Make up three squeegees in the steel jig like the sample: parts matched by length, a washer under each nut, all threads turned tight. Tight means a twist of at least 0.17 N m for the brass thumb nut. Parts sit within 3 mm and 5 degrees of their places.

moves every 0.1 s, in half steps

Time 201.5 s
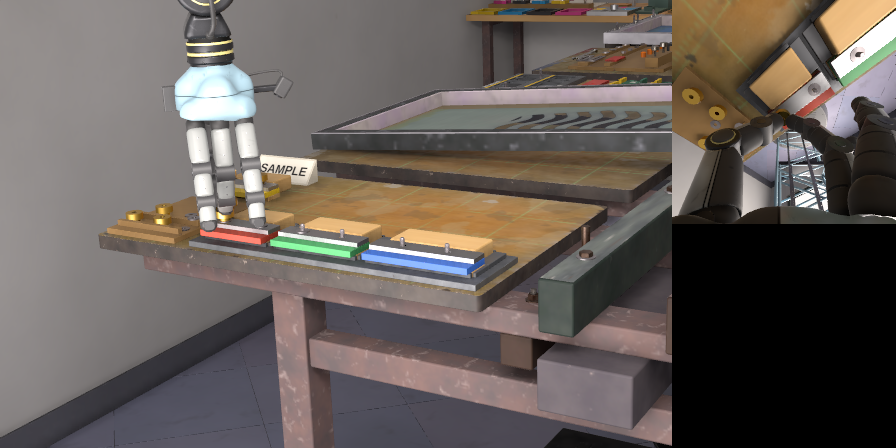C517 R458590602500600498516498401002t500487672i530596676m500512676r470604673e403420592

R499508502500536500500
R499508502500514500500
hold
hold
R500500500
hold
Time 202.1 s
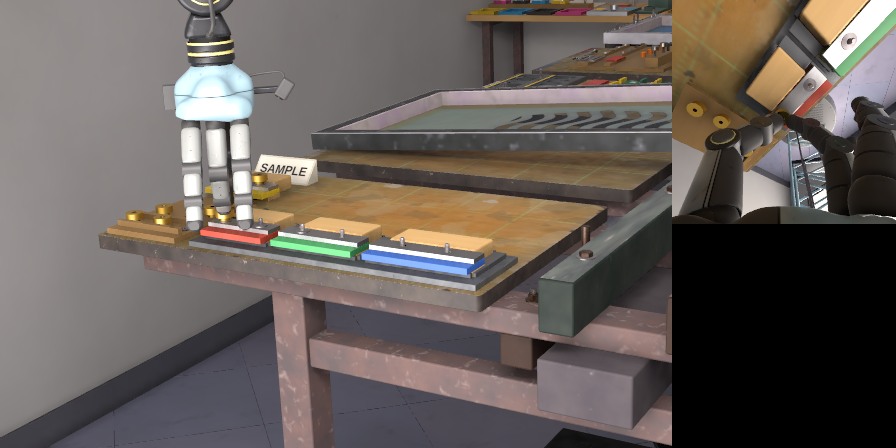C517 R458590602500600498506498400002t500487673i530596676m500512676r470604673e402420594

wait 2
Ri500499500m500477488
R499504502t500507497i500505497m500483492r500504497
R499506502t500495500i500516491m500498498r500510493
R499508502t500486503i500517490m500512502r500519486
Rt500484504i500516489m500515503r500517487
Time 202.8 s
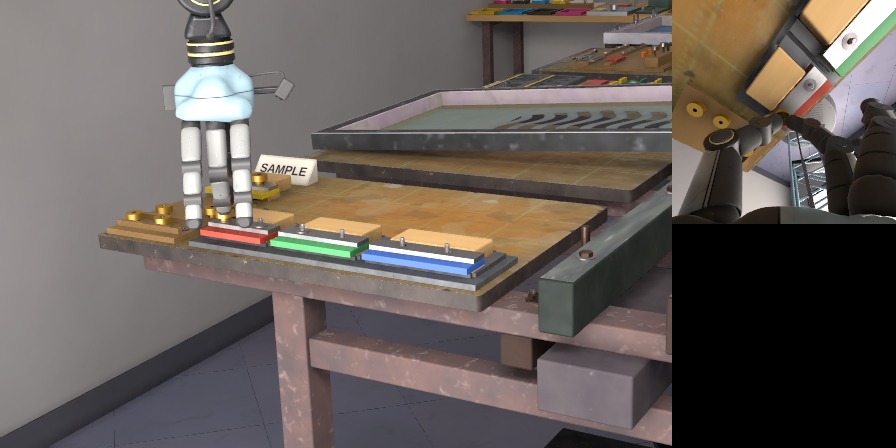C517 R458590602500600498505498400004t500486672i530609669m500513675r470614666e402420594

Rt500481505i500515489m500518504
Rt500479505i500512491m500509501
Rt500485503m500502500
Rt500498501i500502498
Rt500504500
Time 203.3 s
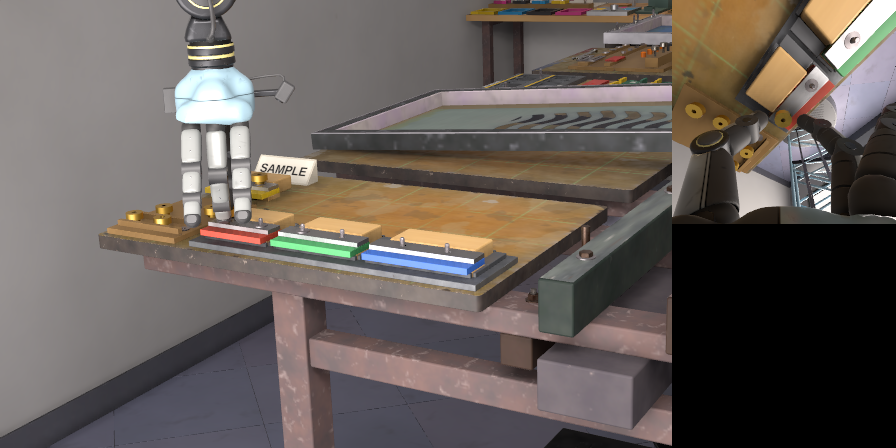C517 R458591602500600498505498400039t500465677i530624657m500528678r470624658e402421595

R500498500t500505499m500499500
R500490500i500503497
R500480500500498500500
R498472504500470500500
R497470512500434500500t500501500
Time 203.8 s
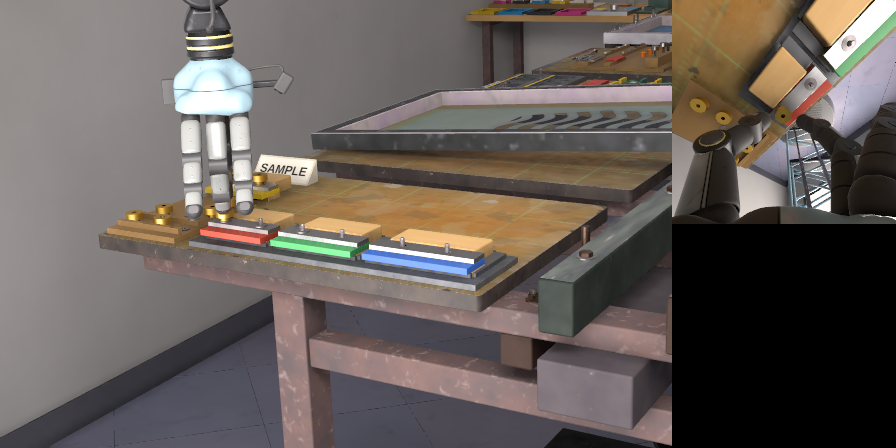C517 R458587603500600498514498401034t500470676i530622659m500527678r470624658e400419592

R495476515500408500500
R495484520500398500500
R494490522500396500500
R494494522500394500500
R493498521502396501500
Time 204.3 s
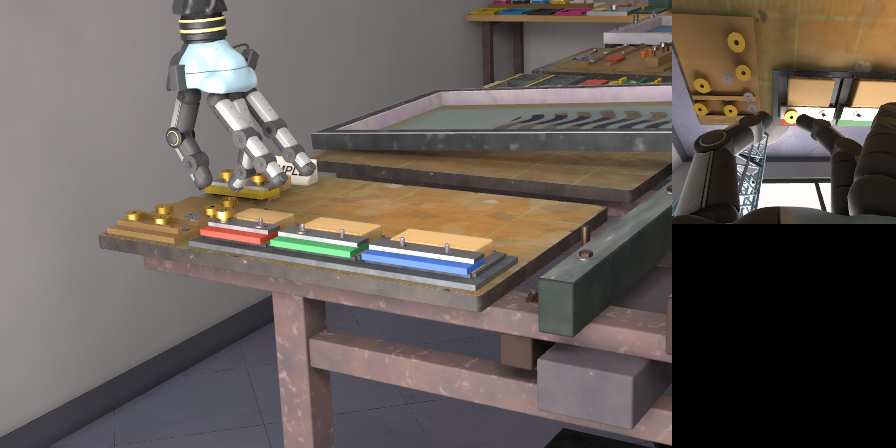C517 R456583608502600498587497452033t500471676i530622659m500527678r470624658e400416583

R493498519502398501500
R494498517502400501500
R494500517500400500500
R497502516500402500500
R497502516502404501500
